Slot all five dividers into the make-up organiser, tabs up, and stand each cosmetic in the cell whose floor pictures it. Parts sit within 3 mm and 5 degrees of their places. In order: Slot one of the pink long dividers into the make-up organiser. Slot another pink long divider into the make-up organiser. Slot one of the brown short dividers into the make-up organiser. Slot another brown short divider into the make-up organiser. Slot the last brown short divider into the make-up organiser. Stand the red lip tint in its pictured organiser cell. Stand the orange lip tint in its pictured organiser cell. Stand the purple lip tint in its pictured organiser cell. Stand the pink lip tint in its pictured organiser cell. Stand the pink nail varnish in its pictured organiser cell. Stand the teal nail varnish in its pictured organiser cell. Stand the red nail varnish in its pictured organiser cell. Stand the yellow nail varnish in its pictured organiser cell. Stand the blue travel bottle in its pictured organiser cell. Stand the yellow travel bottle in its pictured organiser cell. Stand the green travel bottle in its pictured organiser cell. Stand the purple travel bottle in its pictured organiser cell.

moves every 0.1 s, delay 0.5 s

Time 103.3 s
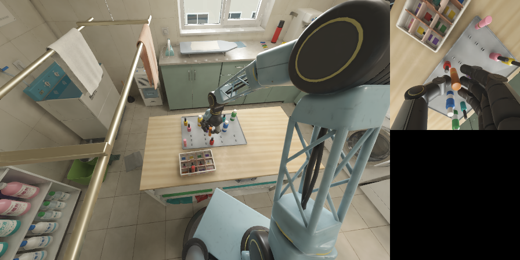C553 R527676381496600506433493574017t500480676i530520677m500520679r470518677e562523305 E531553

R459502442500496501500
R462505445500497501500
R466508451500498501500
R473513463
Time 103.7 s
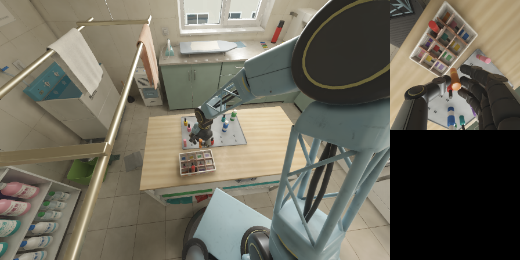C553 R513676360495600507430491570017t500480676i530520677m500520679r470518677e555516294 E531553

R481518474
R489519485
R495516494
R499510499
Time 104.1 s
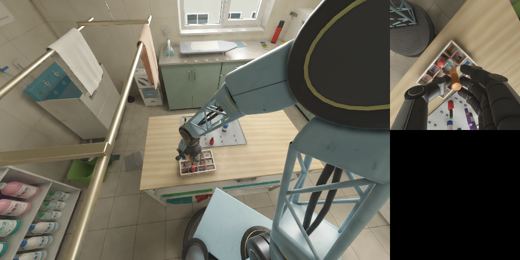C553 R496677337494600507426491567017t500480676i530520677m500520679r470518677e546513284 E531553

hold
R501501500
Rt500503499m500494497
hold
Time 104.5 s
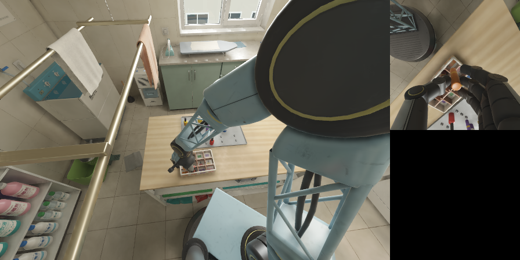C553 R488684325493600507426490566017t500480676i530520677m500520679r470518677e538514283 E531553

hold
R500500500500499500500
hold
hold
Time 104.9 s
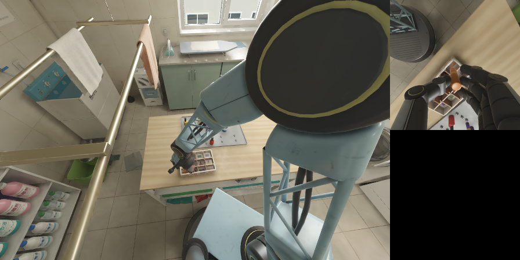C553 R488686325493600507426490566017t500480676i530520677m500520679r470518677e536515285 E531553

hold
R501504499499500499500
R501509499
R500517499499500499500
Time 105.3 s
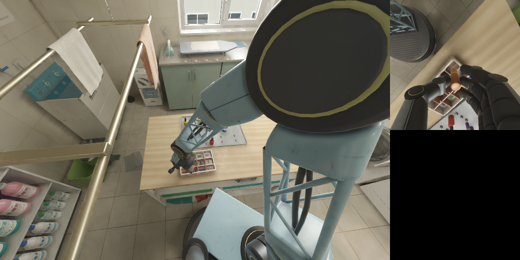C553 R487686325493600506425490566017t500480676i530520677m500520678r470518677e536515285 E531553

R500523499
R500525499
R500522500
R500515500
R500510500
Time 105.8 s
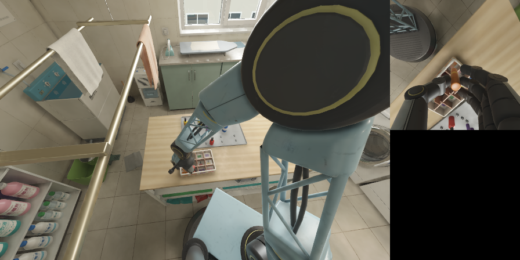C553 R488687325494600506425492566017t500480676i530520677m500520678r470518677e535516287 E531553

R500505500
R500503500t500502499m500496499
Rt500501500m500499500
Rt500499500m500501500
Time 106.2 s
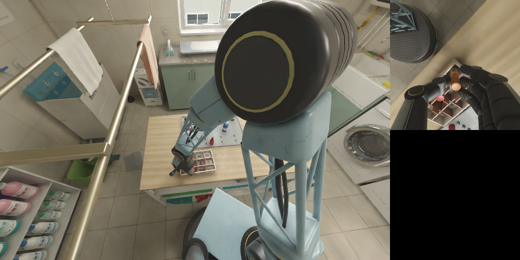C553 R488697324494600505425492566017t500480676i530520677m500520678r470518677e528521293 E531553

Ri500501500r500501500
Rt500499500i500502500r500502500
Rt500498500i500502500m500501500
Rt500496500i500503500m500503500r500504500
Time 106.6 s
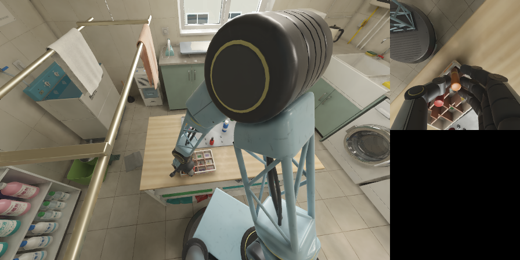C553 R488700325494600505425492566017t500480676i530520677m500520678r470518677e526523294 E531553

Rt500497500i500502500r500502500
Rt500497500r500502501
Ri500500501r500502501
Ri500501501
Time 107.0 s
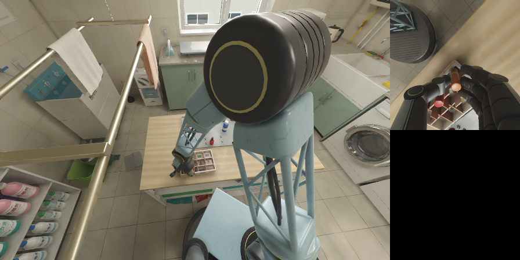C553 R488700325494600505425492566020t500478676i530521677m500521678r470519677e525523294 E531553

hold
Rr500501500
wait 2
R501494500
R501487500t500498500i500502500m500501500r500502500
R501475500
R502467503m500501500
R507464514500496499500e528483483
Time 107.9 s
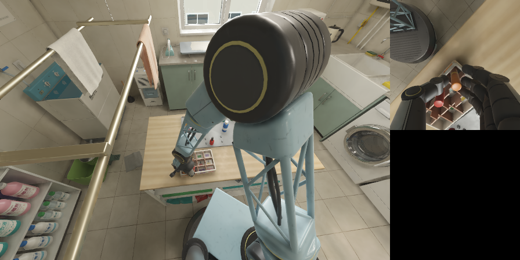C553 R488700325494600505425492566027t500474676i530524678m500524678r470524678e525523294 E531553

R514468527500492499500e529488492
R519477541499488499500e524495502
R524485549499486500500e521502512
R525492554499483500500
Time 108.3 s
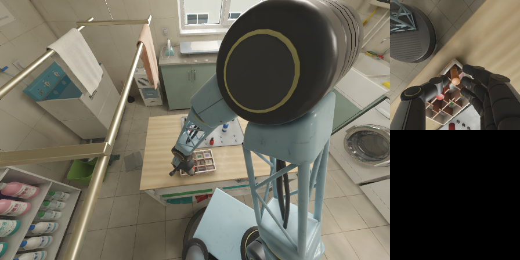C553 R488693325494600505425492566029t500473676i530525678m500525678r470525678e529520291 E531553

R527496557500481499500
R529499559500480499500
R530499562500479499500
R531500564500478499500
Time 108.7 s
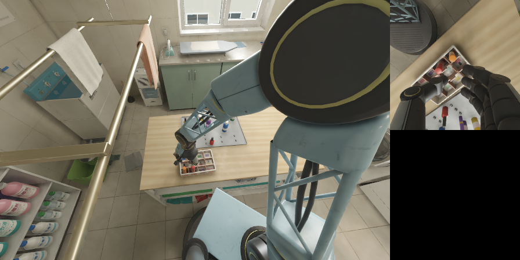C553 R493682337494600504417493556030t500472676i530525678m500525678r470526678e540515288 E531553

R531501565501478499500
R530503563501478500500
R530504562501479500500
R529506559501482499500
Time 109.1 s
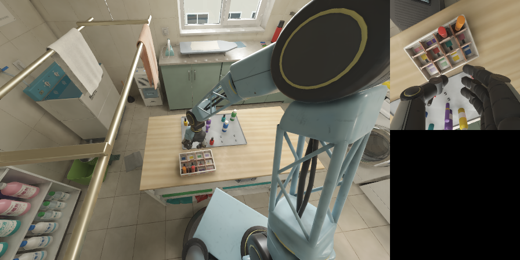C553 R504680360494600502406494532030t500472676i530525678m500525678r470526678e550520298 E531553

R526508554501487499500
R520511543501492499500
R515515532
R509516519
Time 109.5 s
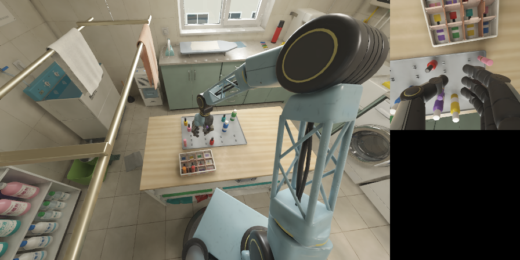C553 R515680383494600500400494506030t500472676i530525678m500525678r470526678e562529313 E531553

R503514509
R501509502
hold
R500501499
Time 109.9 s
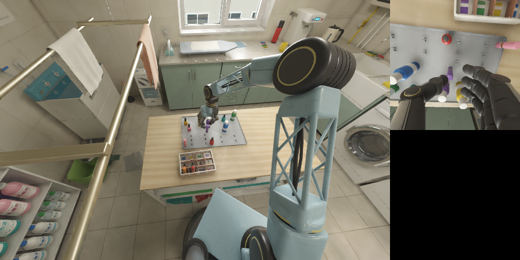C553 R526684406495600499401495485030t500472676i530525678m500525678r470526678e570541325 E531553

hold
hold
hold
R501506499
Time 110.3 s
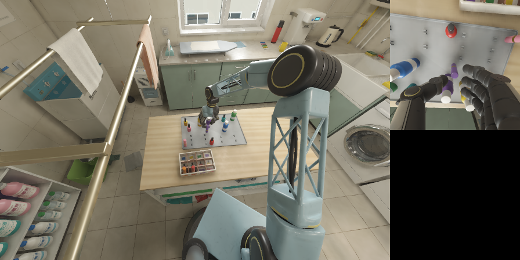C553 R528689410495600499401495485030t500472676i530525678m500525678r470526678e571546330 E531553

R501513498
R501521499
R501523500t500502500i500499500m500497500r500498500
R501519500t500505500i500495500m500494500r500495500
R500513500500500501500t500505500
R500505500t500505500i500495500m500494500r500495500
